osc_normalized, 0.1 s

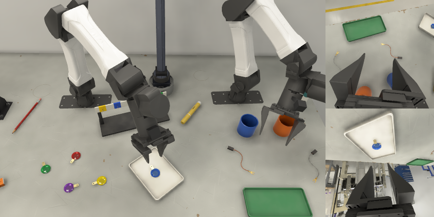R 365 -34 86, 53 28 -80, -48 88 -1, 40. L 322 331 108, 55 -34 -76, -53 -85 0, 75. Camera 741 -18 743, -65 2 -76, 3 100 0

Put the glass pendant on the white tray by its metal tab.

[0.008, 0.002, 0.039, -0.004, 0.003, 0.003, -0.07, 0.000, 0.000, 0.000, 0.000, 0.000, 0.000, -1.00]
